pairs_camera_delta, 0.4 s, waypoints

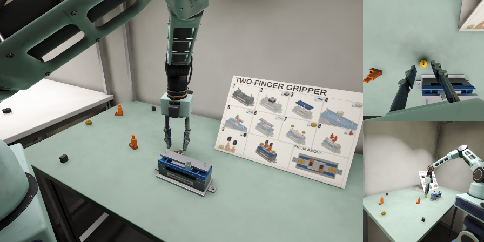R -16 80 699, -1 88 47, 97 12 -19, 48. Base. Camera 460, 1 -88 -47

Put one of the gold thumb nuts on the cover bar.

position x=-1 y=+28 z=+15
